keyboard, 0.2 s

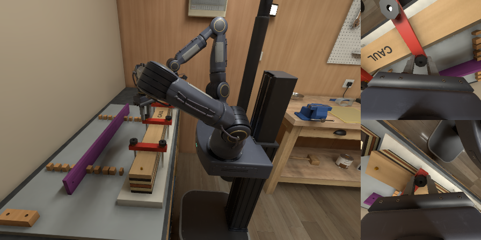R -33 406 1001, 0 100 0, 62 0 -78, 29. L -159 405 786, 0 100 0, -56 0 -83, 31. Base. Camera 590, 2 47 88, 100 -4 0

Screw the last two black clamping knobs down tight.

R> e5 z12 L> e5 z15
